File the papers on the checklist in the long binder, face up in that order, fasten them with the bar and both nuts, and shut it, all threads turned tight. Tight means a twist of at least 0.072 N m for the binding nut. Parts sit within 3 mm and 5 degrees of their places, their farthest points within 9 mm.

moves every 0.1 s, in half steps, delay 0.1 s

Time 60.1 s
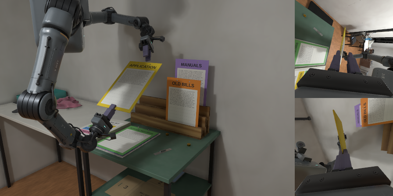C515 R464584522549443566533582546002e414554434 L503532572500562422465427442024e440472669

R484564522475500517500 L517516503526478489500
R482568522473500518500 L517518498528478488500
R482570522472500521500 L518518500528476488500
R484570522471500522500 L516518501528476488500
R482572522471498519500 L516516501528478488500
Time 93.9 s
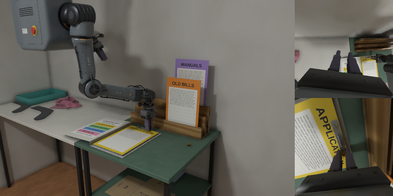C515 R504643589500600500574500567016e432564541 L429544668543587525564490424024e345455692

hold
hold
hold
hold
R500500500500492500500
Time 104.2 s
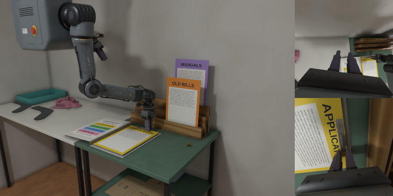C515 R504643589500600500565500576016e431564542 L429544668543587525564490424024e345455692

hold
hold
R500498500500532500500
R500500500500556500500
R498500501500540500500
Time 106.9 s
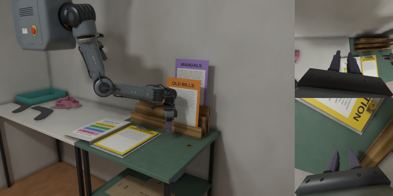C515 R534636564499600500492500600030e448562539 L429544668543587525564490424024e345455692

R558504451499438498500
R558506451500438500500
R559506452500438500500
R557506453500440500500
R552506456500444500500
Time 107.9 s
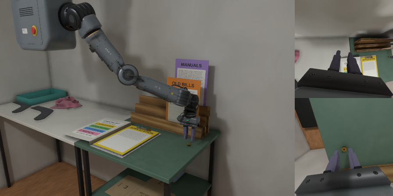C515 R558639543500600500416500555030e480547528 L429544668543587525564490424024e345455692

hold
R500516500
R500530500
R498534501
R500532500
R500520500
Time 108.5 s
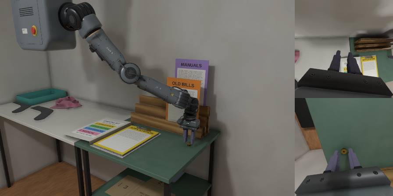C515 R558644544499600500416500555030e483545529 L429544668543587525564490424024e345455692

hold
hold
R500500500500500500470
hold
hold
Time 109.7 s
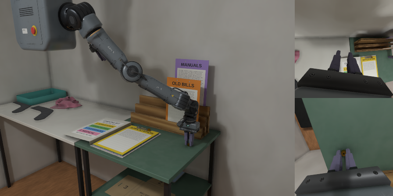C515 R558646544500600500416500555016e484544530 L429544668543587525564490424024e345455692

R476452519502480499500
R452456538500460500500
R431474553498446501500
R423492561499438503500
R421500565501434502500
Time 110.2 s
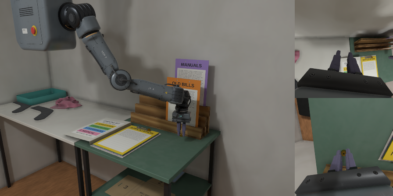C515 R546636553501600499403501525016e471553526 L429544668543587525564490424024e345455692

R420500567501434502500
R417500567501434502500
R421500565501434502500
R421500565501434502500
R421498565500434500500
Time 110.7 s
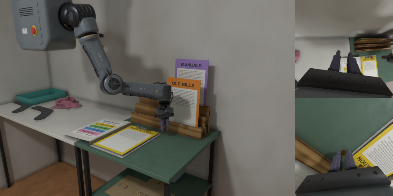C515 R524635571500600500407500462016e460558526 L429544668543587525564490424024e345455692

R421498565500436500500
R421500565501436502500
R421500565501436502500
R421498565500436500500
R423498561500438500500
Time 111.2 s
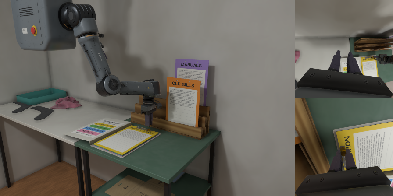C515 R502635589500600500447500415016e456560527 L429544668543587525564490424024e345455692

R430500556501442502500
R451508541501458502500
R472514525500476500500
R489510510500490500500
R496504502
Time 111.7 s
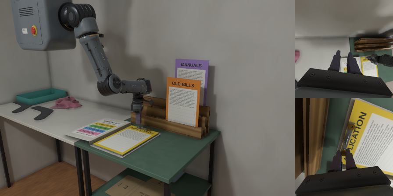C515 R488637601500600500485500401016e458559530 L429544668543587525564490424024e345455692

hold
hold
hold
R500504500
R500508500
R500510500
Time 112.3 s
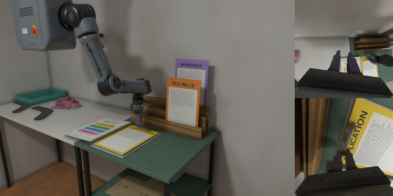C515 R488637601500600500485500401016e458559530 L429544668543587525564490424024e345455692

R500510500
R500512500
R500512500
R500510500
R500510500
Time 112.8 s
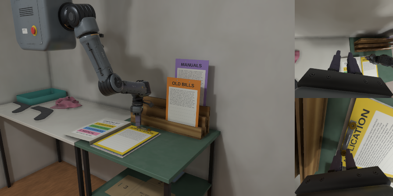C515 R488641601500600500485500401016e459559529 L429544668543587525564490424024e345455692

R500510500
R500508500
hold
hold
R501502502502548499500e467514501
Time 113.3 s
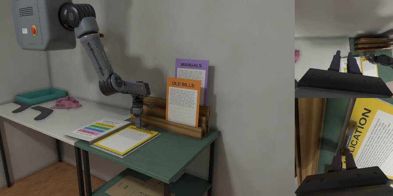C515 R488642601500600500485500401016e460559529 L429544668543587525564490424024e345455692

R501502502502598499500
R498502501500616500500
R498502501501618502500
R498502501501618502500
R500502500501618502500
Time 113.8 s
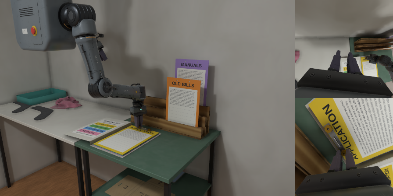C515 R488643601500600500412500452016e446563530 L429544668543587525564490424024e345455692

R500502500501618502500
R500502500501618502500
R499502498501618502500
R499502498501618502500
R499502498501618502500
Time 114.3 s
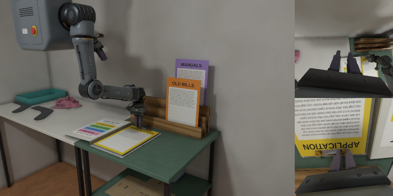C515 R489643601501600500418500558016e434565533 L429544668543587525564490424024e345455692

R497502499501618502500
R497502499501618502500
R497502499503618501500
R496504497504618503500
R495504498504618503500
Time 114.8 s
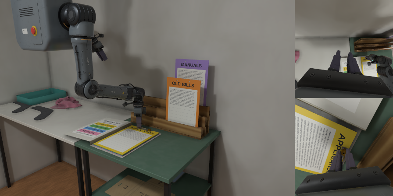C515 R489642601501600500516500599016e428565538 L429544668543587525564490424024e345455692

R496504500501618502500
R496504500501610502510
R496504500501570502507
hold
hold
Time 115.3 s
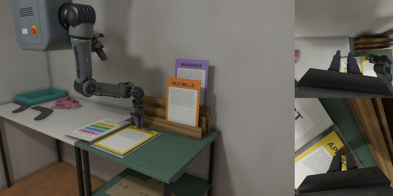C515 R488643600500600500586500552025e424564547 L429544668543587525564490424024e345455692

R500500500502492499500
R501494502502450499500
R498490501500408500500
R500490500500388500500
R500492500500384500500
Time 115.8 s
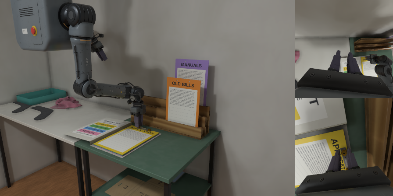C515 R488641601500600500552500585023e425564543 L429544668543587525564490424024e345455692

R498494501500384500500
R500498500500386500500
R500500500500386500500
R500500500500384500500
R500500500500384500500
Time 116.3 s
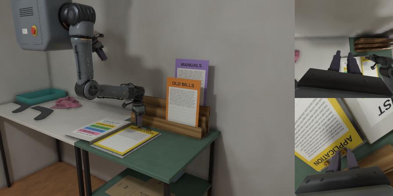C515 R488640601500600500445500584023e429565535 L429544668543587525564490424024e345455692

R500500500500386500500
R501500502500386500500
R499500503500386500500
R498504501500384500500
R500508500500384500500
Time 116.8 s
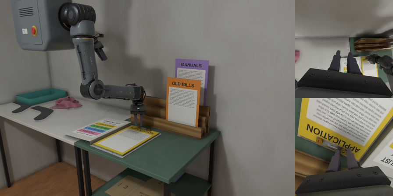C515 R488641601501600500401501487023e436564532 L429544668543587525564490424024e345455692

R500510500500386500500
R500510500500386500500
R500506500498384501500
R500500500498394501489
R500498500501436502500
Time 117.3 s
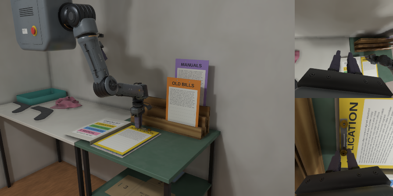C515 R488643601501600500468500405023e453561529 L429544668543587525564490424024e345455692

R499500498501480502500
R497502499
R499500503500500500500
R500500500
R500500500500508500500
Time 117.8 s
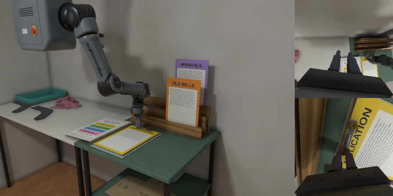C515 R488643601500600500486500401016e458559529 L429544668543587525564490424024e345455692

R501500502500550500494
R501500502500594500500
R500500500500614500500
R500500500500618500500
R500500500500616500500
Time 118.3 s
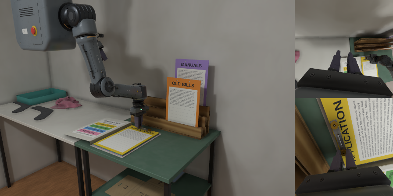C515 R488643601500600500425500434016e449562530 L429544668543587525564490424024e345455692

R499500498501616502500
R499500498501618502500
R499500498500618500500
R497500499500616500500
R497500499500616500500
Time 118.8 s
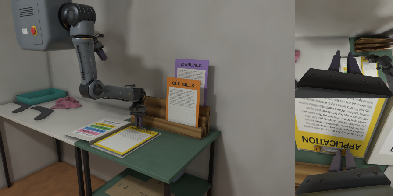C515 R488643601500600500408500539016e435565533 L429544668543587525564490424024e345455692

R497500499501618502500
R497502499501618502500
R497502499500616500500
R498502501500618500500
R496504502502618504500
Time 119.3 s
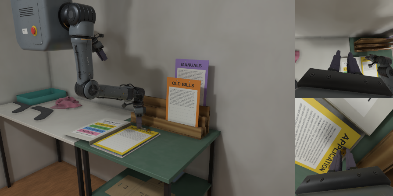C515 R488642601501600499494501600016e428565536 L429544668543587525564490424024e345455692

R496504502504618503500
R497504504502618499500
R497504504500608500500
R497504504500566500500
R498504505502524499500
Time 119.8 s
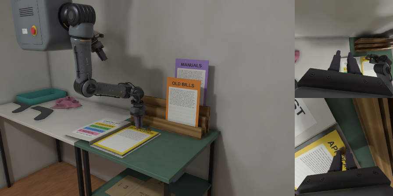C515 R488642600500600499585500553016e424564547 L429544668543587525564490424024e345455692

hold
hold
R499500503500500500500
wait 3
R500500500
hold
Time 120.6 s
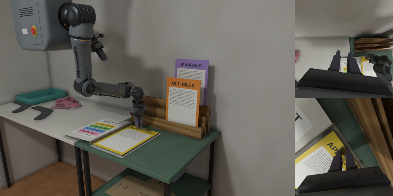C515 R488642600500600500586500551016e424564548 L429544668543587525564490424024e345455692

hold
hold
R500500500500500500510
R500500500500500500507
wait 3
R499498503500468500500
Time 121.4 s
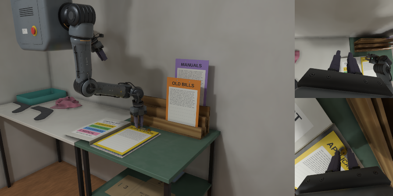C515 R488642600500600500586500551023e424564547 L429544668543587525564490424024e345455692

R500496504500420500500
R501494502500392500500
R500492500501384502500
R500492500501384502500
R500496500500386500500
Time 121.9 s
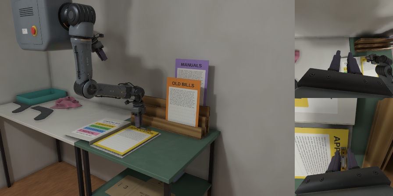C515 R488641601500600500529500596023e426565540 L429544668543587525564490424024e345455692

R500500500502386499500
R500500500500384500500
R500500500500384500500
R501500502500384500500
R498500501500386500500
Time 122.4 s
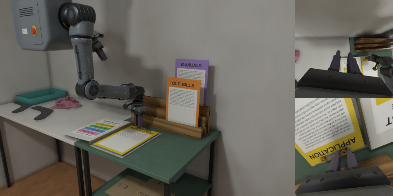C515 R488640601500600500426500568023e431565534 L429544668543587525564490424024e345455692

R498500501500386500500
R500504500500384500500
R501508502501384502500
R501508502501386502500
R498508501500386500500
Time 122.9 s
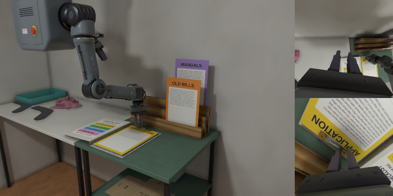C515 R488641601500600500407500463023e440564531 L429544668543587525564490424024e345455692

R499508498499386498500
R500504500500386500489
R500500500498416501500
R500500500498464501500
hold
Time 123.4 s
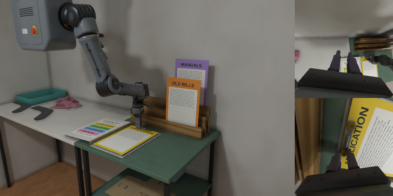C515 R488643601501600500483500402023e457560529 L429544668543587525564490424024e345455692

R500500500
hold
hold
R500500500502532499494
R501500502502580499500
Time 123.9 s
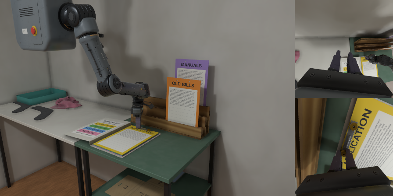C515 R488643601500600500483500402016e457560529 L429544668543587525564490424024e345455692

R501500502501608502500
R501500502501616502500
R501500502500616500500
R500500500500616500500
R500500500501618502500
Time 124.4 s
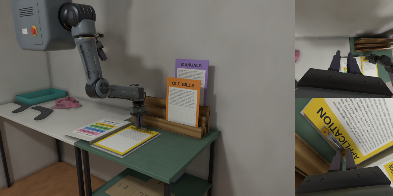C515 R488643601500600500407500464016e443564531 L429544668543587525564490424024e345455692

R500500500501618502500
R500500500500618500500
R500500500500618500500
R498500501500618500500
R498500501500616500500
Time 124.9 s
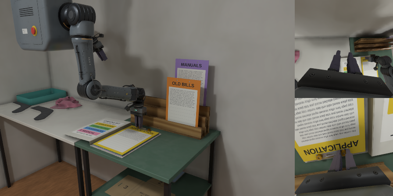C515 R488643601500600500428500569016e432565534 L429544668543587525564490424024e345455692

R498500501500616500500
R498500501500616500500
R498500501502618499500
R498500501503618501500
R498500501501618502500
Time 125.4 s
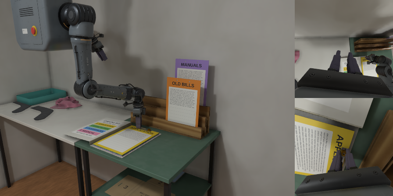C515 R488643600500600500530500595016e427565540 L429544668543587525564490424024e345455692

R498500501500616500510
R498500501500586500507
R499500503500538500500
hold
hold
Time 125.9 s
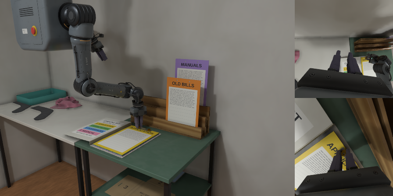C515 R488643600500600500586500551022e423564549 L429544668543587525564490424024e345455692

hold
hold
R500498500500470500500
R500492500500422500500
R501490497500392500500
R502492499500384500500
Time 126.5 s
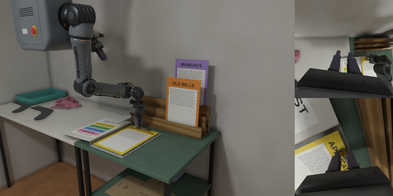C515 R488642601500600500568500573023e425564545 L429544668543587525564490424024e345455692

R499494503500384500500
R498496501500384500500
R499500498500384500500
R502500499500386500500
R500500500500386500500
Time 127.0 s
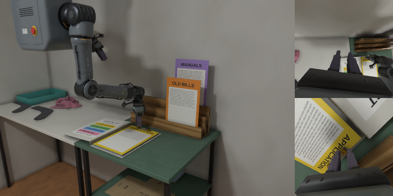C515 R488641601501600500463500593023e428565536 L429544668543587525564490424024e345455692

R498500501501384502500
R498500501501384502500
R501500502500386500500
R500502500500386500500
R500506500500384500500
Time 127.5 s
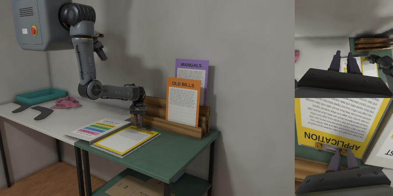C515 R488641601500600500400500508023e435565532 L429544668543587525564490424024e345455692

R501510502500386500500
R500510500500386500500
R500506500500386500500
R500504500500386500500
R500500500500416500500
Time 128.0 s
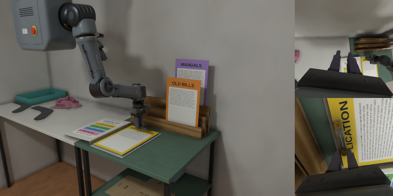C515 R488643601501600500460500409023e454561529 L429544668543587525564490424024e345455692

R500500500500464500500
hold
R498500501
R500498500500502500489
hold
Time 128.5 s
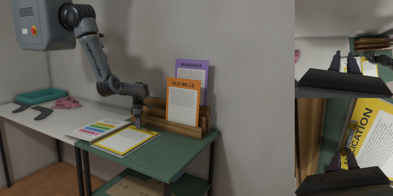C515 R488643601500600500486500401023e457560529 L429544668543587525564490424024e345455692

hold
hold
hold
hold
hold
R501500502501530502494
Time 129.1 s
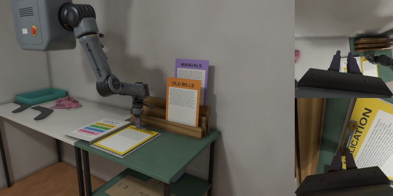C515 R488643601500600500485500401016e457560529 L429544668543587525564490424024e345455692

R501500502501578502500
R501500502500608500500
R501500502500616500500
R500500500500616500500
R500500500500618500500
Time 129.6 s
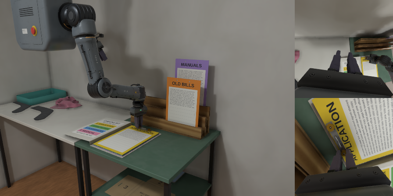C515 R488643601500600500417500445016e446563530 L429544668543587525564490424024e345455692

R500500500501618502500
R500500500501616502500
R499500498500616500500
R499500498500618500500
R497500499500616500500
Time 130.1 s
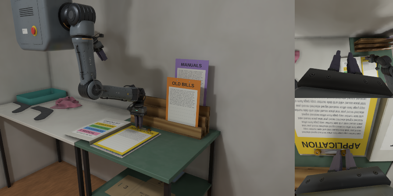C515 R488643601500600500414500551016e434565533 L429544668543587525564490424024e345455692

R497502499500618500500
R498502501501618502500
R498502501503616501500
R498502501502618499500
R498502501500618500500
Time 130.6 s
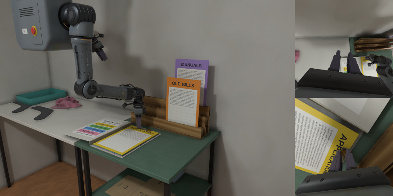C515 R488643601500600500508500600016e427565539 L429544668543587525564490424024e345455692

R498502501501616502500
R498502501503616501510
R499502503500586500507
R499502503500538500500
hold
